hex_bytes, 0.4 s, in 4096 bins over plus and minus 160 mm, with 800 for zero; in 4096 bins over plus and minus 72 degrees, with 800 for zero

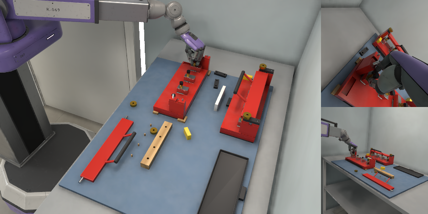R 143 739 1042, -6 98 -17, 92 -1 -40, 0, tips 15 40 121, 16 64 122, 7 32 70, -8 29 64, -17 31 56. Base. Camera 820, 0 69 72, 100 0 0

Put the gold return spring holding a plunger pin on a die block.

7F68017C08017FE7FFFFF7FE7D88017FE8238018008008008017FF7EA816800800800800800
